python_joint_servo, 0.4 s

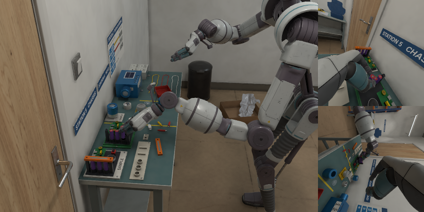R joints 43 50 -36 136 38 -47 -42, 610 -82 1073, 85 6 -53, 0 100 10, 12, tips 21 35 153, 23 81 154, 9 54 92. L joints 32 15 -4 100 -16 -65 104, 815 355 896, 75 -22 -62, -24 -97 6, 4, tips 22 -40 153, 24 -73 155, 9 -55 80. Torso joints 517. Base. Camera 504 1614 1807, 10 -85 -52, -99 -11 -1
right.servo_j([0.757, 0.865, -0.636, 2.375, 0.662, -0.823, -0.726])
right.gripper.move(0.012)
right.move_thumb(0.021, 0.035, 0.153)
right.move_index(0.023, 0.081, 0.154)
right.move_middle(0.009, 0.054, 0.092)
left.servo_j([0.550, 0.267, -0.071, 1.748, -0.281, -1.126, 1.815])
left.gripper.move(0.004)
left.move_thumb(0.022, -0.040, 0.153)
left.move_index(0.024, -0.073, 0.155)
left.move_middle(0.009, -0.055, 0.080)
torso.move(0.517)
base.move(0.000, 0.000, 0.000)

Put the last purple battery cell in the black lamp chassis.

right.servo_j([0.756, 0.865, -0.636, 2.374, 0.661, -0.823, -0.726])
right.move_thumb(0.021, 0.036, 0.153)
left.servo_j([0.551, 0.276, -0.085, 1.739, -0.296, -1.126, 1.821])
left.gripper.move(0.000)
left.move_thumb(0.023, -0.052, 0.149)
left.move_index(0.026, -0.060, 0.150)
left.move_middle(0.008, -0.055, 0.079)
